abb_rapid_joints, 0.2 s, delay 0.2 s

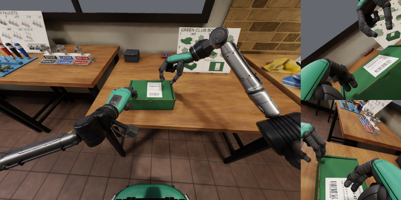R joints 68 32 -35 90 88 -84 -16, 556 -76 164, -18 26 -95, 48 86 14, 27, tips 15 26 124, 24 67 126, 6 68 125, -10 41 62, -21 39 56. L joints 44 58 -58 142 -10 -60 73, 488 79 102, 58 -20 -79, -77 20 -61, 25, tips 15 -27 125, 24 -66 125, 6 -68 126, -10 -40 66, -22 -39 59. Torso joints 171. Base. Head 0 34. Camera 182 0 433, 68 0 -73, 0 -100 0
T_ROB_R: MoveAbsJ [68.4,32.5,-34.6,89.7,88.4,-83.6,-15.7], vmax, fine, tool0;
T_ROB_R: g_MoveTo 26.6;
T_ROB_R: Set_thumb [14.7,25.9,124.4];
T_ROB_R: Set_index [24.4,67.2,125.7];
T_ROB_R: Set_middle [6.1,67.7,125.0];
T_ROB_R: Set_ring [-9.7,41.0,62.3];
T_ROB_R: Set_little [-21.4,39.5,56.5];
T_ROB_L: MoveAbsJ [44.3,58.3,-58.0,141.7,-10.0,-60.1,73.1], vmax, fine, tool0;
T_ROB_L: g_MoveTo 25.0;
T_ROB_L: Set_thumb [14.9,-27.2,124.6];
T_ROB_L: Set_index [23.7,-66.3,125.5];
T_ROB_L: Set_middle [6.2,-68.2,126.0];
T_ROB_L: Set_ring [-9.9,-40.4,65.7];
T_ROB_L: Set_little [-21.6,-39.5,59.3];
Set_torso [171.5];
Set_base [0.0,0.0,0.0];
Set_head [0.0,34.4];

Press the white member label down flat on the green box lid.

T_ROB_R: MoveAbsJ [67.0,37.5,-26.7,85.8,93.1,-82.0,-13.9], vmax, fine, tool0;
T_ROB_R: g_MoveTo 29.5;
T_ROB_R: Set_thumb [15.4,25.3,124.6];
T_ROB_R: Set_index [23.9,69.7,125.7];
T_ROB_R: Set_middle [6.1,69.4,125.0];
T_ROB_R: Set_ring [-9.7,41.1,64.9];
T_ROB_R: Set_little [-20.6,39.0,60.0];
T_ROB_L: MoveAbsJ [57.6,75.7,-49.1,133.8,30.9,-41.3,59.1], vmax, fine, tool0;
T_ROB_L: g_MoveTo 24.3;
T_ROB_L: Set_thumb [14.8,-27.4,124.6];
T_ROB_L: Set_index [23.7,-65.5,125.8];
T_ROB_L: Set_middle [6.2,-66.2,125.0];
T_ROB_L: Set_ring [-9.9,-40.4,65.8];
T_ROB_L: Set_little [-21.3,-39.4,58.7];
Set_base [0.2,-0.2,0.0];
